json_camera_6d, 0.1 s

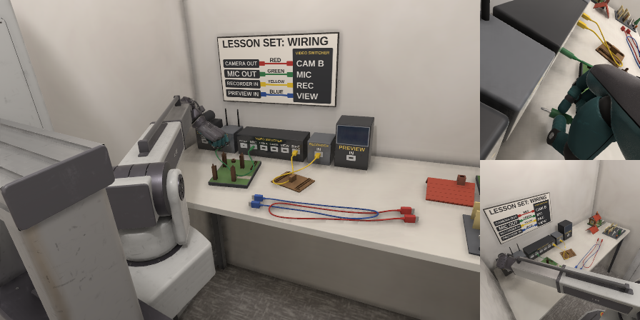R -84 -47 1429, 18 80 57, 88 13 -45, 0, tips 18 38 103, 19 58 105, 7 33 70, -8 29 64, -17 31 56. Base. Camera 596, -8 -90 -43
{"arm": {"position": [-0.084, -0.047, 1.429], "rotation": [0.431, -0.585, 0.687, 0.885, 0.125, -0.449], "gripper": 0.000, "thumb": [0.018, 0.038, 0.103], "index": [0.019, 0.058, 0.105], "middle": [0.007, 0.033, 0.070], "ring": [-0.008, 0.029, 0.064], "little": [-0.017, 0.031, 0.056]}, "base": [0.000, 0.000, 0.000]}

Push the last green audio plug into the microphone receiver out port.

{"arm": {"position": [-0.080, -0.052, 1.437], "rotation": [0.423, -0.694, 0.583, 0.872, 0.136, -0.470], "gripper": 0.000, "thumb": [0.019, 0.049, 0.094], "index": [0.021, 0.048, 0.099], "middle": [0.007, 0.032, 0.070], "ring": [-0.008, 0.029, 0.063], "little": [-0.016, 0.031, 0.057]}, "base": [0.000, 0.000, 0.000]}
